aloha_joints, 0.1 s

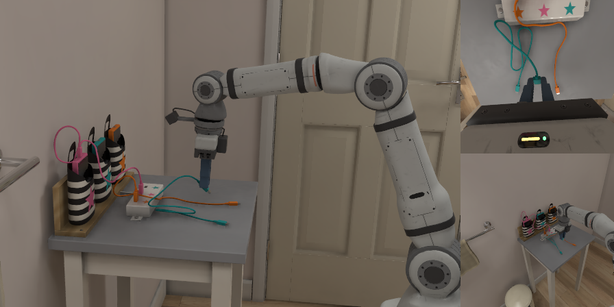R joints -2 17 86 0 75 -15, 591 15 929, 5 0 -100, 29 -96 1, 15. Torso joints 252. Base. Camera 48 1290 1409, 34 -90 -28, -93 -36 3
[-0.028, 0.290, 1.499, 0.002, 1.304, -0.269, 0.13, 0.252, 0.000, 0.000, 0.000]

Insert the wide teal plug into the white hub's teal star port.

[0.038, 0.256, 1.543, 0.065, 1.137, -0.351, 0.00, 0.252, 0.000, 0.000, 0.000]
